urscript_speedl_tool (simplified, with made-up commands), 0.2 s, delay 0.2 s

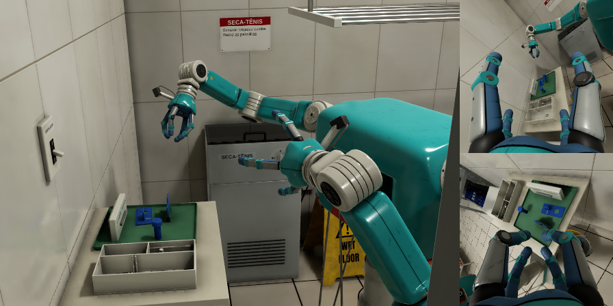R -172 423 1324, -24 74 -63, 28 68 68, 27, tips 0 -21 123, 19 0 122, 0 20 122, -19 0 122. L 85 304 824, -37 14 92, 93 -3 38, 126, tips 0 73 123, 73 0 123, 0 -73 123, -73 0 123. Base. Camera 638, -1 34 94, 100 2 0

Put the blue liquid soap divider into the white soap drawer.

right: speedl(in_tool([0.027, 0.006, 0.082, -0.14, -0.36, 0.59]), a=5)
right: rq_move(191)
right: set_thumb([0.000, 0.000, 0.000])
right: set_index([0.000, 0.000, 0.000])
right: set_middle([0.000, 0.000, 0.000])
right: set_ring([0.000, 0.000, 0.000])
left: speedl(in_tool([0.000, 0.000, 0.000, 0.00, 0.00, 0.00]), a=5)
left: rq_move(0)
left: set_thumb([0.000, 0.000, 0.000])
left: set_index([0.000, 0.000, 0.000])
left: set_middle([0.000, 0.000, 0.000])
left: set_ring([0.000, 0.000, 0.000])
set_base([0.000, 0.000, 0.00])
